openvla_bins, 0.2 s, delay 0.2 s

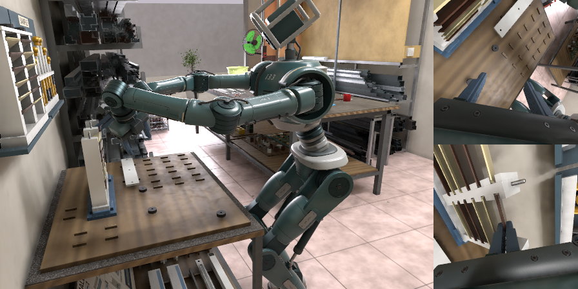R -436 -62 1167, -75 65 -8, -57 -71 -42, 4. L -252 -6 1023, 12 64 76, 58 -67 47, 74. Base. Camera 532, -3 -95 -30

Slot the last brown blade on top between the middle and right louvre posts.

128 128 128 128 129 127 0 128 128 128 128 128 128 170 128 128 128
